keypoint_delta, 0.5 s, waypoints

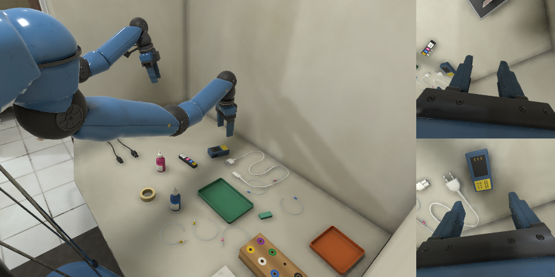R 99 593 946, 6 100 3, -40 0 91, 76. L -222 446 1129, 24 97 0, 10 -2 100, 44. Base. Camera 721, 2 57 82, 100 -4 0

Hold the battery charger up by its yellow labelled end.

R500566500 L500566500 B500500500
